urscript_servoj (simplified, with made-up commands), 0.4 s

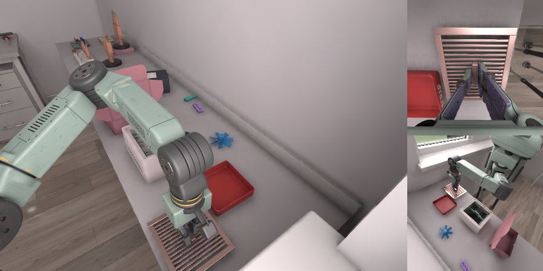R joints -26 108 79 121 68 90 3, 538 -240 40, 0 1 -100, -99 17 0, 11. Torso joints 517. Camera 391 -431 534, 54 54 -64, 72 -69 2
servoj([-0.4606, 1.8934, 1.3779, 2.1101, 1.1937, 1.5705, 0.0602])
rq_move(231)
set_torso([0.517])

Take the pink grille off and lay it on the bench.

servoj([-0.4638, 1.8793, 1.4078, 2.1334, 1.2300, 1.5433, 0.0498])
rq_move(192)
